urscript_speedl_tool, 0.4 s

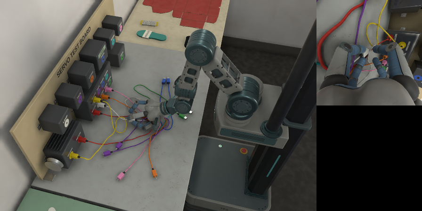R -102 1081 854, -83 53 14, -26 -60 76, 34, tips 0 -27 157, 26 0 157, 0 27 157, -27 0 157. Base. Camera 1932, 1 76 65, 100 -1 0

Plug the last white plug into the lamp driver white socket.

speedl(in_tool([-0.002, -0.011, -0.053, 0.04, -0.06, -0.01]), a=5)
rq_move(229)
set_thumb([0.000, 0.025, -0.009])
set_index([-0.038, 0.000, -0.015])
set_middle([0.000, -0.036, -0.015])
set_ring([0.035, 0.000, -0.015])
set_base([0.000, 0.000, 0.000])
